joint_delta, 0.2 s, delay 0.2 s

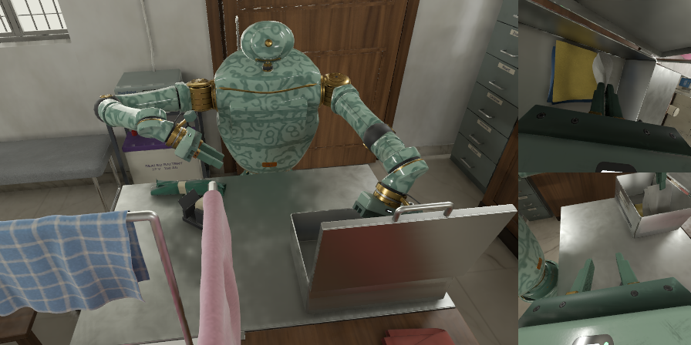R joints 116 70 -85 118 151 -65 -36, 482 -158 196, 7 82 -57, 99 1 14, 40. L joints 98 18 -40 43 102 -108 59, 762 191 130, 29 -42 -86, 7 -88 46, 4. Torso joints 167. Base. Camera 1332 -43 769, -81 0 -59, 2 100 -3

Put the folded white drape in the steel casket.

L463530515517501520466500 B500500500
